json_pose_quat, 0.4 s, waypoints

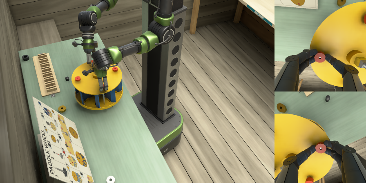R 367 -38 189, -1 0 -100, -67 -74 1, 19, tips 0 -19 145, 12 18 146, -12 17 146. L 431 150 188, 1 0 -100, -33 -94 0, 19, tips 0 20 145, 12 -16 146, -12 -17 146. Base. Camera 978 1082 1230, -45 -54 -71, -77 64 -1
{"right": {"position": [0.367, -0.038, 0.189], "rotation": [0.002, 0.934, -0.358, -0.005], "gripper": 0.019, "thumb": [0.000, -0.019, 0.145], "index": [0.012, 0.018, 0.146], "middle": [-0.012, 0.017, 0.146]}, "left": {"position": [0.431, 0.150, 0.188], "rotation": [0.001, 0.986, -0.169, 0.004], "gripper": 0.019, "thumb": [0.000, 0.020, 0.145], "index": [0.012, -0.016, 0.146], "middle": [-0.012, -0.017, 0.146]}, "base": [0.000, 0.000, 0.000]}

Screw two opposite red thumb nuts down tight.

{"right": {"position": [0.366, -0.038, 0.191], "rotation": [0.001, 0.995, -0.105, -0.004], "gripper": 0.026, "thumb": [0.000, -0.023, 0.146], "index": [0.012, 0.022, 0.147], "middle": [-0.012, 0.022, 0.147]}, "left": {"position": [0.431, 0.150, 0.190], "rotation": [0.001, 0.995, 0.100, 0.001], "gripper": 0.027, "thumb": [0.000, 0.024, 0.145], "index": [0.012, -0.020, 0.146], "middle": [-0.012, -0.020, 0.146]}}
